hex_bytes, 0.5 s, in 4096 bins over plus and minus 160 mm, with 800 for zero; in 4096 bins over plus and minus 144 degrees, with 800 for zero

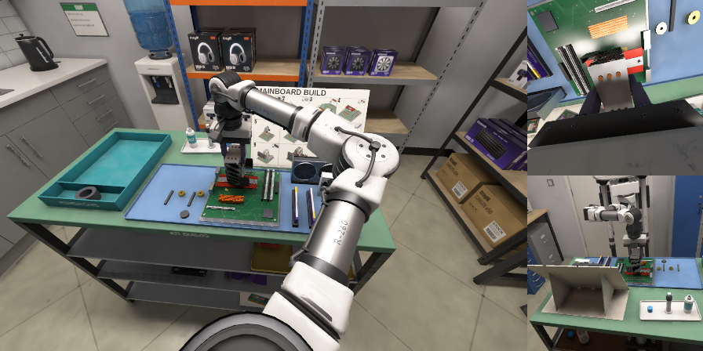R -92 407 518, 0 100 0, -100 0 9, 45. Base. Head -11 43. Camera 540, 0 68 73, 100 0 0

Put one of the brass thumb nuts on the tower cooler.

80E806707804800807797800800800800800
